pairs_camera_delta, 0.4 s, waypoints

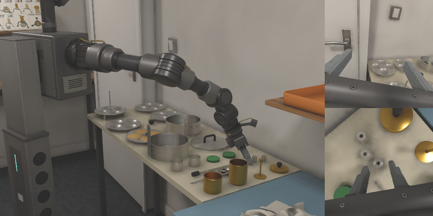R 344 201 1530, 46 84 28, 8 28 -96, 42. L -428 -265 2245, 97 -1 24, 22 37 -90, 110. Base. Camera 1455, -1 -96 -28

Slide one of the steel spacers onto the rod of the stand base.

R: position x=+7 y=+11 z=+5 rotation rx=+0.0 ry=-0.2 rz=-0.1 | L: position x=+0 y=+0 z=+0 | base forward=+0 left=+0 turn_left=+0.0
